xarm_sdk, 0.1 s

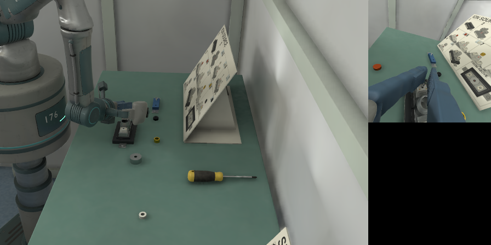R 384 117 905, -1 91 -40, 100 5 9, 7. Camera 1051 -894 1601, -35 77 -53, 90 43 3
arm.set_servo_cartesian([383.6, 116.9, 905.1, 168.0, -65.6, 103.6])
arm.set_gripper_position(70)

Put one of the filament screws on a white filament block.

arm.set_servo_cartesian([383.1, 115.6, 903.2, 166.1, -65.2, 104.8])
arm.set_gripper_position(0)
